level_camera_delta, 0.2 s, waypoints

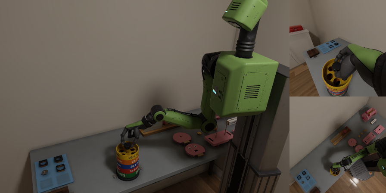R -71 716 947, -27 84 -47, -87 0 49, 30, tips 7 25 123, 25 69 126, 6 70 125, -10 43 55. Base. Camera 904, 1 43 90, 100 -2 0

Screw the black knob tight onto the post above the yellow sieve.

R500502501500500500507t501496500i499505499m500505500r500500501 B500500500
